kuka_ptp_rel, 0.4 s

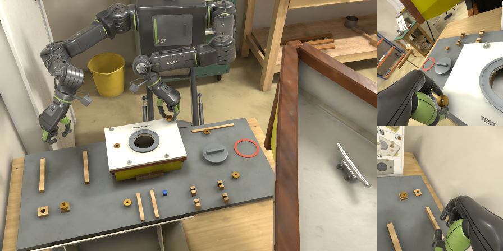R joints 76 51 -59 83 42 -97 68, 588 -416 189, 0 0 -100, 66 -75 0, 10, tips 17 29 107, 17 65 108, 6 43 74, -10 40 66, -21 39 59. L joints 96 -6 -97 83 76 -115 148, 448 -43 135, 3 0 -100, -47 -88 -1, 12, tips 15 -28 124, 15 -67 126, 7 -44 74, -10 -40 66, -22 -39 60. Torso joints 376. Base. Camera 1475 -74 1095, -71 7 -70, 10 100 1

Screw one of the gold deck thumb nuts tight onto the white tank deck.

R: PTP_REL {A1 0.07, A2 -0.03, A3 0.01, A4 -0.03, A5 0.00, A6 -0.06, A7 -0.04}
R: GRIP(10.0)
L: PTP_REL {A1 3.85, A2 5.67, A3 -3.14, A4 12.18, A5 -5.74, A6 10.71, A7 -15.26}
L: GRIP(0.0)
L: SET_thumb({thumb_x 0.6, thumb_y -4.9, thumb_z -1.2})
L: SET_index({index_x 1.4, index_y 8.3, index_z -2.1})
L: SET_middle({middle_x -0.5, middle_y 0.0, middle_z -2.1})
L: SET_ring({ring_x 0.0, ring_y 0.1, ring_z -2.2})
L: SET_little({little_x 0.5, little_y 0.3, little_z -2.0})
